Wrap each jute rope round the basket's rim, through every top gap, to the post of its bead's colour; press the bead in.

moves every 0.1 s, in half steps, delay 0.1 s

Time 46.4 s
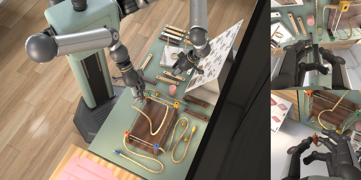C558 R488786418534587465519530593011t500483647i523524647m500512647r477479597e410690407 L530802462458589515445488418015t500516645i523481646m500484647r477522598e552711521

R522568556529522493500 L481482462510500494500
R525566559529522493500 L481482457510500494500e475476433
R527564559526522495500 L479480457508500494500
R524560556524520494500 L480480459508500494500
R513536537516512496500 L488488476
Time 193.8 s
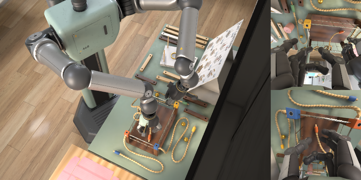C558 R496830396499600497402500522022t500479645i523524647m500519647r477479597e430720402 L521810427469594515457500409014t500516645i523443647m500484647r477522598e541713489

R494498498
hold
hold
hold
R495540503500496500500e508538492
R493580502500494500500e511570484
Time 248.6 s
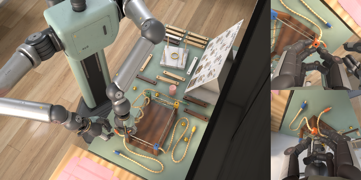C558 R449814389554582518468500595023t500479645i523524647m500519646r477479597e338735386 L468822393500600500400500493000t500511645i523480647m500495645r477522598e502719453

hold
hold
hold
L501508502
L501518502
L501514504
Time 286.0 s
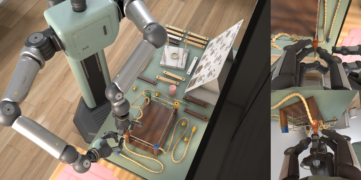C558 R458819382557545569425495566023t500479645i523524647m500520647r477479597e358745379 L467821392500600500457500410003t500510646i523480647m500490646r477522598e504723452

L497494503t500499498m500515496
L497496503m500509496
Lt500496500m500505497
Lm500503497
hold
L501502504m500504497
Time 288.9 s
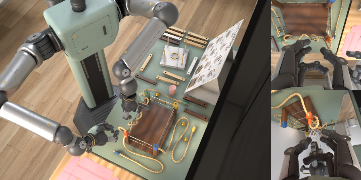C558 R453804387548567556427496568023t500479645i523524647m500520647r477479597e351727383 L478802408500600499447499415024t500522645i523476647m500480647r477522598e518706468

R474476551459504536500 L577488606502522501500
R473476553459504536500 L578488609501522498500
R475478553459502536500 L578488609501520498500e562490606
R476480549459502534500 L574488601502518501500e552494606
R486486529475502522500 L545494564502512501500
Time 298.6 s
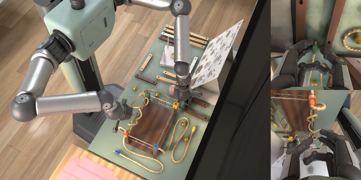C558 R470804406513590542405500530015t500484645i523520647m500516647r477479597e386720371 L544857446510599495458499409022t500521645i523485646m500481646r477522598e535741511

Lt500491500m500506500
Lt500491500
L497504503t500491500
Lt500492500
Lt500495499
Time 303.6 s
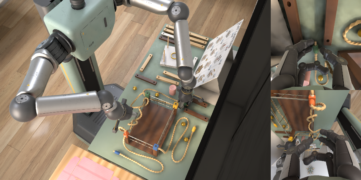C558 R470804406513590542405500530015t500484645i523520647m500516647r477479597e386720371 L544856446500600504442504419022t500521645i523485646m500481646r477522598e532743505

L499498502
hold
Lt500502501
Lt500500501
Lt500501501m500503500
Lt500494500m500506500
L499500504t500489499m500507500
Lt500489499m500507499
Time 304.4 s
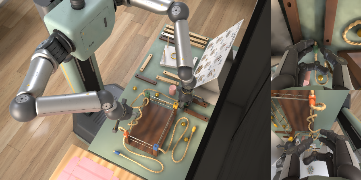C558 R470804406513590542405500530015t500484645i523520647m500516647r477479597e386720371 L544856446500600505442504418019t500521645i523485646m500484647r477522598e532743505

Lt500488498m500508498
Lt500490498m500509498
Lt500492498
Lt500495497
Lt500498497
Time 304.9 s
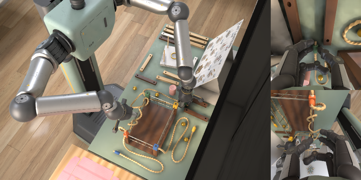C558 R470804406513590542405500530015t500484645i523520647m500516647r477479597e386720371 L544856446500600505442504418011t500513645i523485646m500485648r477522598e532743505

Lt500502497
Lt500504497m500509497
Lt500505498
hold
Lt500496502
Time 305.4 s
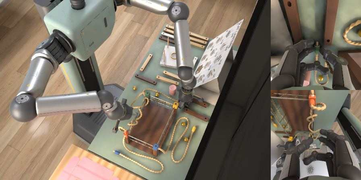C558 R470804406513590542405500530015t500484645i523520647m500516647r477479597e386720371 L544856446500600505442504418012t500520643i523485646m500490647r477522598e532743505

Lt500495503
L499492502
L499482502t500495501m500505498
L499462502
L498440499t500495499
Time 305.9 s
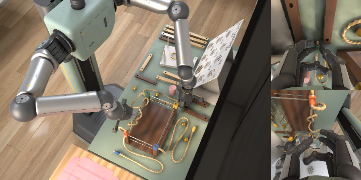C558 R470804406513590542405500530015t500484645i523520647m500516647r477479597e386720371 L544852446500600505442504419011t500519647i523485646m500490646r477522598e533740506

L500442500
L499472502
hold
L499500502
hold
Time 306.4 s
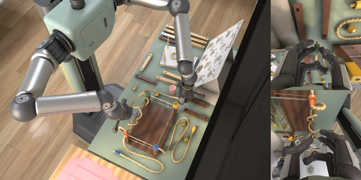C558 R470804406513590542405500530015t500484645i523520647m500516647r477479597e386720371 L544845445500600505442504418011t500518647i523485646m500490646r477522598e533736507

L496472505
L492428508502496501500
L480402513504484499500
L463404523507470498500
L445418533513454497500e490452508
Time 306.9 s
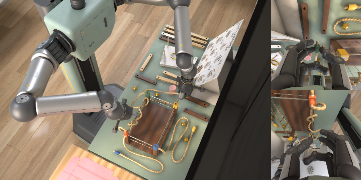C558 R470804406513590542405500530015t500484645i523520647m500516647r477479597e386720371 L540828448500600507452507412011t500518647i523485646m500490646r477522598e533725511

L431434539518436497500e479446494
L420442542521424498500e468436487
L416448543523416500500e468442487
L420452540524414503500e475456493
L426454534523412506500e485470500
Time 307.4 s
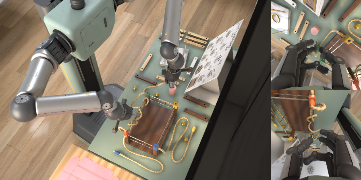C558 R470804406513590542405500530015t500484645i523520647m500516647r477479597e386720371 L520812459492597523519524405011t500518647i523485646m500490646r477522598e526710511

L434456528522412510500e494478513
L437456524522412512500e510494525
L439448517521414514500e516496540
L446434506517418515500e521498551
L451416489512422518500e527508559
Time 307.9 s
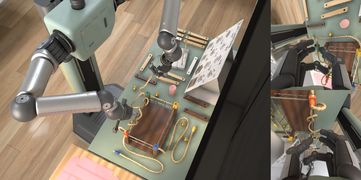C558 R470804406513590542405500530015t500484645i523520647m500516647r477479597e386720371 L504800463466591524573542446011t500518647i523485646m500490646r477522598e528707517

L458402472507424521500e530518558
L468394452504426522500
L475394433500430521500
L480402414499434520500
L484416400499438520500
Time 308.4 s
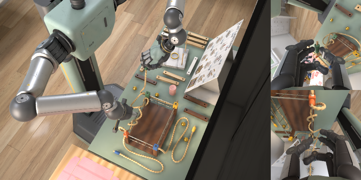C558 R470804406513590542405500530015t500484645i523520647m500516647r477479597e386720371 L494771447442581491580559508011t500518647i523485646m500490646r477522598e535712531

L488424391499438520500
L490426387497438520500
L489430389497438518500
L489430389497438518500
L488430387497438518500
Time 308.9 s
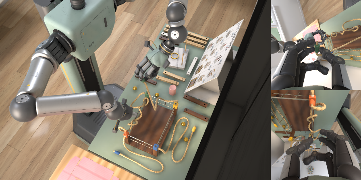C558 R470804406513590542405500530015t500484645i523520647m500516647r477479597e386720371 L491751415444570457552571547011t500518647i523485646m500490646r477522598e535718521

L488430387497438518500
L486428384495436517500
L486430386496438515500
L489444412496452513500
L493472459498474506500
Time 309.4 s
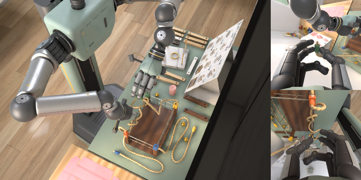C558 R470804406513590542405500530015t500484645i523520647m500516647r477479597e386720371 L488734387462562431513577563011t500518647i523485646m500490646r477522598e528716508

L501510511497508489500
L507546552493542465500e519498530
L509570573491560450500
R501498504 L506578576492564446500
L507586574494566446500
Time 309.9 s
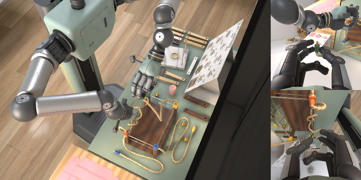C558 R470804406513590542405500530015t500484645i523520647m500516647r477479597e386720371 L489744394462568438547572551011t500518647i523485646m500490646r477522598e528714510

L512592570495562449500
R499498502 L521606568494556453500
L527616568495552457500e520512534
R509496511 L536620566495550459500e517514530
R522492518 L540614557496546462500e513516520
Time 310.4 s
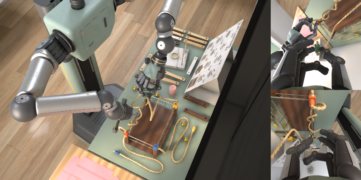C558 R471803407513590542405500530015t500484645i523520647m500516647r477479597e387720371 L496776414467583455592539504011t500518647i523485646m500490646r477522598e534716522

R538488527 L547610546496544464500e509518511
R556482536 L557602534496546464500
R572476547 L563594528496544464500
R584474556 L565586520496542464500
R570478548 L552566516495534472500
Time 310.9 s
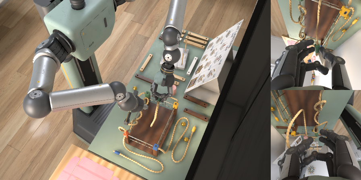C558 R487799417513590542405499530015t500484645i523520647m500516647r477479597e404716374 L512803423480590463593506464011t500518647i523485646m500490646r477522598e536720523

R534488526 L525530509498518485500
R504494507
hold
L496498501
hold
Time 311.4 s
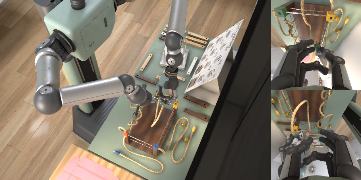C558 R492797420513590542405500530015t500484645i523520647m500516647r477479597e408715375 L515807424483591463590500457011t500518647i523485646m500490646r477522598e536721523

hold
R501500502 L501500502
hold
hold
hold
R540512476511510497500e519516499 L499498502
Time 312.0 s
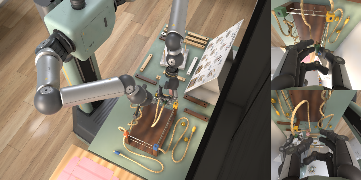C558 R492798420513590542405500530015t500484645i523520647m500516647r477479597e408715375 L515808424483591463590500457011t500518647i523485646m500490646r477522598e536721523

R579528453522520496500
R586536459522520496500
R574534481516514496500
R551526510509508496500
R531520529
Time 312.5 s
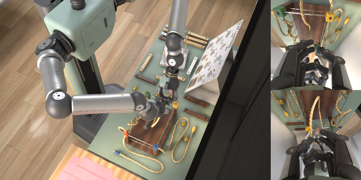C558 R509804412521582552409497542015t500484645i523520647m500516647r477479597e417724375 L516808423482591464590500457011t500518647i523485646m500490646r477522598e536721523

R514510525
R503502511
hold
hold
hold
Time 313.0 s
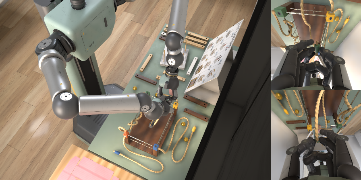C558 R514807416523581553410497543015t500484645i523520647m500516647r477479597e421727376 L515808424483591463590500457011t500518647i523485646m500490646r477522598e536721523

hold
R497498503
hold
R497498503
hold
hold
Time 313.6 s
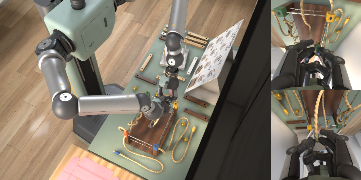C558 R513807416523581553410497543015t500484645i523520647m500516647r477479597e421727375 L515808424483591463590500457011t500518647i523485646m500490646r477522598e536721523

hold
Rt500507500i500484496m500488498
hold
Ri500485496
Ri500491497
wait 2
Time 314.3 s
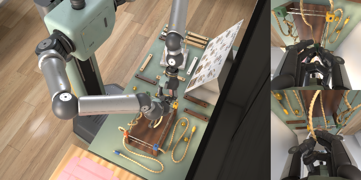C558 R513807416523581553410497543003t500488645i523504643m500509646r477479597e421727375 L515808424483591463590500457004t500516646i523485646m500494645r477522598e536721523

hold
Lm500502499
Lm500503499
Lm500504499
Lm500504499
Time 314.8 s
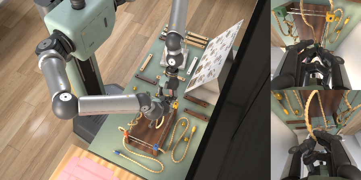C558 R513807416523581553410497543003t500488646i523501642m500509646r477479597e421727375 L515808424483591463590500457002t500515646i523485646m500495644r477522598e536721523

Lm500504499
Lt500502500i500497500m500498501
Lt500509499i500494500m500494501
Lt500506498i500494500m500494500
Lt500509499i500493500m500494500
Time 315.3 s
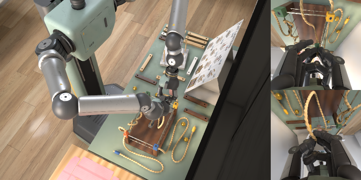C558 R513807416523581553410497543003t500488646i523501642m500509646r477479597e421727375 L515808424483591463590500457003t500517646i523483646m500496644r477522598e536721523

Lt500506500i500494500m500493501
Lt500503501m500492502
Li500498500m500491502
Lt500499500m500492502
Lm500493501
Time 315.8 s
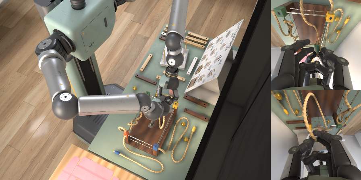C558 R513807416523581553410497543003t500488646i523501642m500509646r477479597e421727375 L515808424483591463590500457021t500524645i523476646m500486646r477522598e536721523

hold
hold
hold
hold
L498496501t500499500
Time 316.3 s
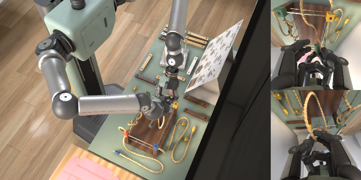C558 R513807416523581553410497543003t500488646i523501642m500509646r477479597e421727375 L515808424483591463590500457027t500524645i523476646m500479647r477522598e536721523

hold
hold
L497498503
hold
hold
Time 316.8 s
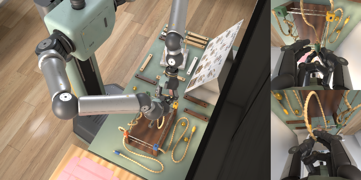C558 R513807416523581553410497543003t500488646i523501642m500509646r477479597e421727375 L515808424483591463590500457026t500523645i523476646m500479647r477522598e536721523

hold
R495504496498500499500 L514488533498500499500
R492512492497500497500 L530482564494500500500e517492573
R494528500494498490500 L545508587486500498500
R495546509493498488500 L550544599480500497500
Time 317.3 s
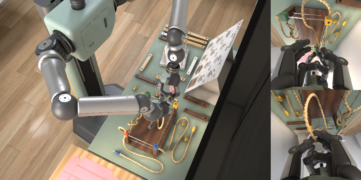C558 R512809415524582552410499543003t500488646i523501642m500509646r477479597e419728374 L519806432483590460590498457026t500523645i523476646m500479647r477522598e540721537

R497554512491498487500 L551562601480500499500
R499554512492498485500 L549564594480502499500
R500552515492498485500 L532572565486502498500e502550575
R499548518492498485500 L509578527492500500500
R499548518494498486500e506524500 L497586503
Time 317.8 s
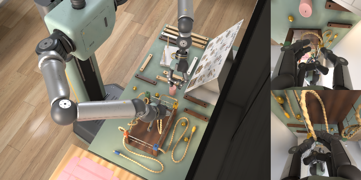C558 R513822418532582547409513540003t500488646i523501642m500509646r477479597e417735373 L531821453484583447590490457026t500523645i523476646m500479647r477522598e543734562

R502544517493498488500 L492582498
R501526513 L494550498
R498508508
R497498503501500498500
hold
